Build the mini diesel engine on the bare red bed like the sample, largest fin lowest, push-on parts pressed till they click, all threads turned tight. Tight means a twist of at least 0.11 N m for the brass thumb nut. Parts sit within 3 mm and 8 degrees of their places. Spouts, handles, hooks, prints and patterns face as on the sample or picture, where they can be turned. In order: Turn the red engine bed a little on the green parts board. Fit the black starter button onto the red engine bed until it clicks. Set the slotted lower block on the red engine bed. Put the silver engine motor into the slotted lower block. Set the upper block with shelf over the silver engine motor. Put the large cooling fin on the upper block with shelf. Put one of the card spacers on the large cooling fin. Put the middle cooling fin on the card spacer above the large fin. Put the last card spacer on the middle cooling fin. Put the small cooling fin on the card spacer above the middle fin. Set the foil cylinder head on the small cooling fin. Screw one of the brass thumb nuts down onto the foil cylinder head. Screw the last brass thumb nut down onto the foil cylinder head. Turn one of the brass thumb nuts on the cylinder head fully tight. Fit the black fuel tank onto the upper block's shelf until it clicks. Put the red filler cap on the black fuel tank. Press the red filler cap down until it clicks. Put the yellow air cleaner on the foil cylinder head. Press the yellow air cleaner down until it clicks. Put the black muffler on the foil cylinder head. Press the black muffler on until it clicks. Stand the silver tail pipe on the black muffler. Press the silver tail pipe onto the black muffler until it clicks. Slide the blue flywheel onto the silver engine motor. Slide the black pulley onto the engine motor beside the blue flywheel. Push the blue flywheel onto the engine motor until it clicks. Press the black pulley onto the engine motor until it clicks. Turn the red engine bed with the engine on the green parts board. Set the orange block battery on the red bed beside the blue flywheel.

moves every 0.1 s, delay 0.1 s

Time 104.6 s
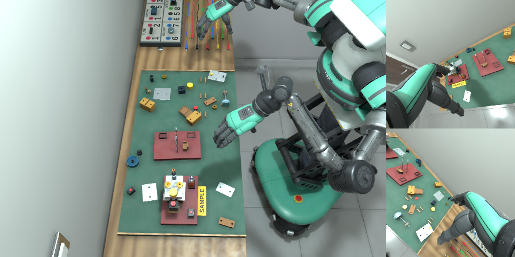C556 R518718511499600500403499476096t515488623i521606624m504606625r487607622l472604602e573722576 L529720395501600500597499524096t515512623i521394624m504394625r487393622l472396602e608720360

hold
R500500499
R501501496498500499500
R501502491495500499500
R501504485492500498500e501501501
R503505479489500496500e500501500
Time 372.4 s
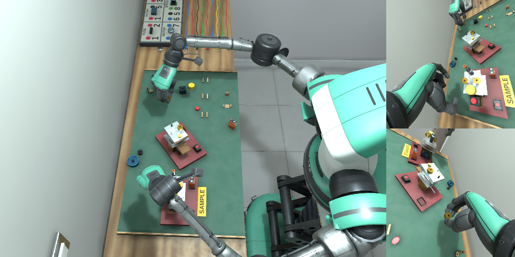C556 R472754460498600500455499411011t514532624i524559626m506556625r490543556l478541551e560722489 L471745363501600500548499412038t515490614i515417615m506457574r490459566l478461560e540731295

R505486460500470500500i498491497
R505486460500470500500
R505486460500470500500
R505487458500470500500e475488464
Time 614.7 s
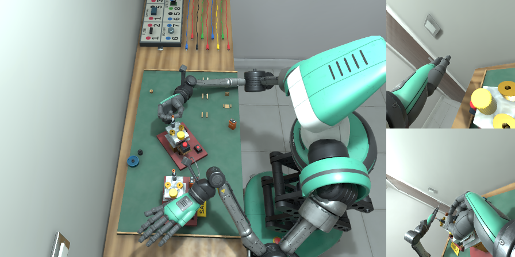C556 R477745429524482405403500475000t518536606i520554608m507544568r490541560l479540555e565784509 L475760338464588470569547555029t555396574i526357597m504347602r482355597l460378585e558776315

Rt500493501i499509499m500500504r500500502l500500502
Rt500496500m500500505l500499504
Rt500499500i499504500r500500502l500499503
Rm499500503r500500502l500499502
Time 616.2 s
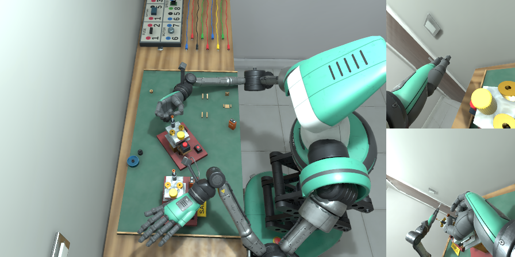C556 R476742433524482405403500476007t518531606i518563608m506544574r490540566l478539559e564781510 L475760338464588470569547555029t555396574i526357597m504347602r482355597l460378585e558776315

R498483506
R501497496
R503510492
R502516495
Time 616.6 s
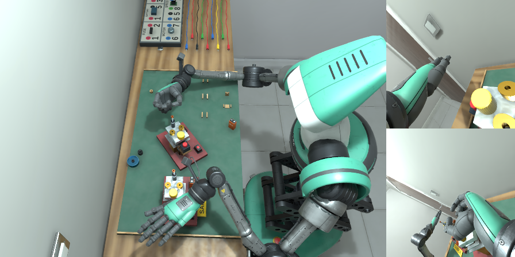C556 R476737435524482405403500475007t518531606i518563608m506544574r490540566l478539559e563780511 L475760338464588470569547555029t555396574i526357597m504347602r482355597l460378585e558776315

R501512498
R500505500
hold
hold
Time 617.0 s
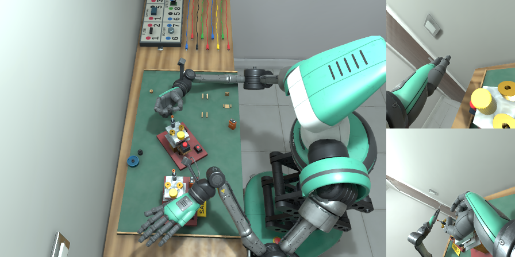C556 R476741434524482405403500475007t518531606i518563608m506544574r490540566l478539559e564782510 L475760338464588470569547555029t555396574i526357597m504347602r482355597l460378585e558776315

Ri500501500
Rt512506502i499507503m500499504r500500501
Rt533521500i499536510m499509530r499500517l501498505
Rt544538490i502561502m497551551r496527548l497507529
Rt535551476i505563488m498596531r492578546l487541544
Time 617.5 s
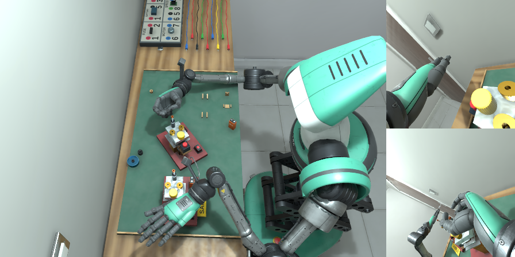C556 R476741434524482405403500475012t550549608i517598619m505554607r489541588l481538569e564782510 L475760338464588470569547555029t555396574i526357597m504347602r482355597l460378585e558776315

Rt509553467i508540483m500595499r493598516l479577524
Rt493538473i507517488r496576484l484575497
Rt488520486i505507494m501519486l495541485
Ri503505495m500508493r500511489l501510492
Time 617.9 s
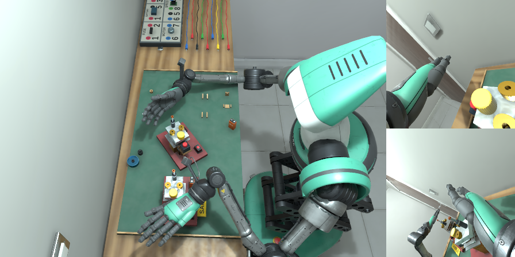C556 R476741434524482405403500475027t560602574i525639601m505648607r482640602l460618591e564782510 L475760338464588470569547555029t555396574i526357597m504347602r482355597l460378585e558776315

R501500499501499501500t496502500m500505495l501504495
R501501496506495504500t497500502i500503497l500505495
R502502493512491507500
R501501492516489511500t500500501m500501499
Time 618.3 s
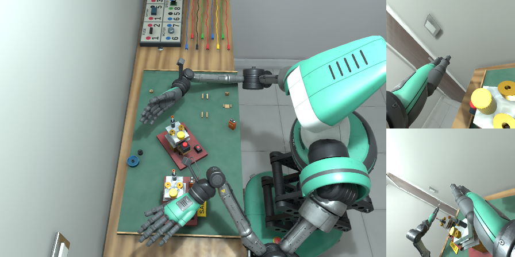C556 R477742433531491405405498469030t555604575i527644596m504653602r482644597l460623586e560779509 L475760338464588470569547555029t555396574i526357597m504347602r482355597l460378585e558776315

R501501493518487513500
R501500493518486515500t500501499
R501499493517486516500
R500501493516487518500t500500499
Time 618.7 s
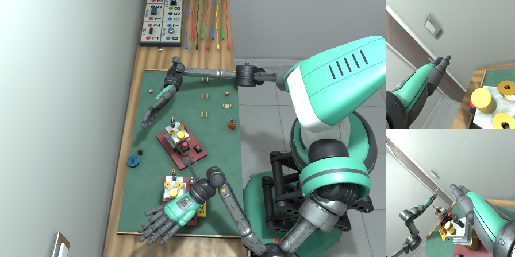C556 R478744430547522414414489450030t556604575i526644596m504654602r482644597l460623585e551770505 L475760338464588470569547555029t555396574i526357597m504347602r482355597l460378585e558776315

R501500493515487519500
R502500493513487519500
R503501493512487520500e486479490
R503501493511487521500
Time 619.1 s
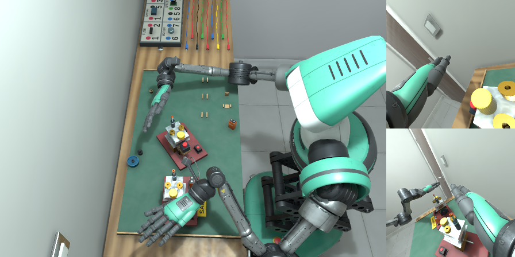C556 R479745427552550431429479432030t556604574i526644596m504654602r482644597l460623585e543762500 L475760338464588470569547555029t555396574i526357597m504347602r482355597l460378585e558776315

R503501493509487522500
R503501492507486522500
R503502493506487522500
R504502493504487523500
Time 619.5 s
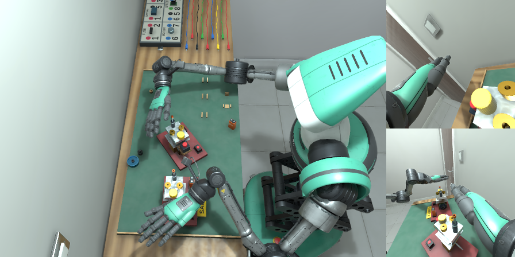C556 R479747425544572447452469418030t556604574i526644596m504654602r482644597l460623585e540756495 L475760338464588470569547555029t555396574i526357597m504347602r482355597l460378585e558776315

R505503494503486523500
R505503494501486523500
R504504495500487523500
R504504495498487523500
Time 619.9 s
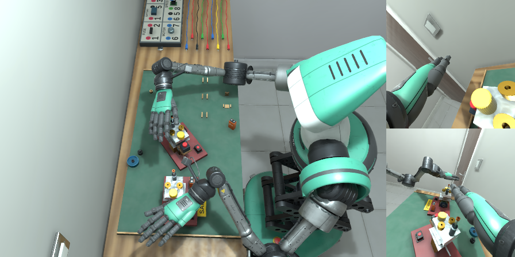C556 R480749423526586456480460411030t556604574i526644596m504654602r482644597l460623585e539756493 L475760338464588470569547555029t555396574i526357597m504347602r482355597l460378585e558776315

R504505495496486522500
R505508495495486521500e502507501
R504511495495488519500
R503515497496493511500
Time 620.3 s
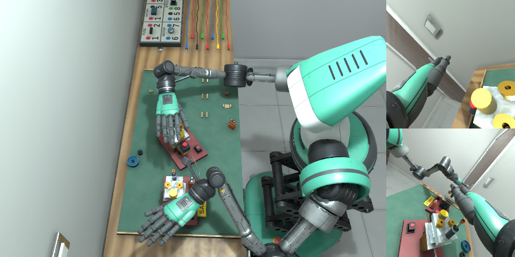C556 R481752421508588454510453412030t556604574i526644596m504654602r482644597l460623585e539759493 L475760338464589470569547555029t555396574i526357597m504347602r482355597l460378585e558777315

R502516498498497504500
R501511499
hold
R500500500
